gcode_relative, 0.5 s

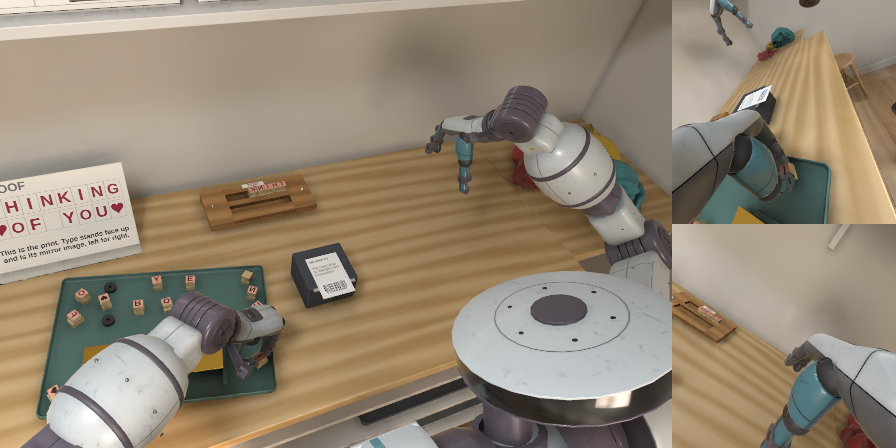R 720 -282 246, 0 0 -100, 100 0 0, 119, tips 21 -14 152, 30 130 154, 6 130 155. L 510 235 36, 0 0 -100, -45 89 0, 3, tips 21 -41 153, 24 -75 155, 9 -54 89. Base. Camera -13 418 1018, 60 -35 -72, -39 -91 12

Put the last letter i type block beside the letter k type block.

T2 G91 G1 X1.0 Y-0.4 Z16.9 A0.0 B0.0 C0.0 S0.0
T2 M100 (thumb) 0.5 -1.2 0.1
T2 M100 (index) 0.1 1.3 -0.3
T2 M100 (middle) 0.1 -0.3 -6.6
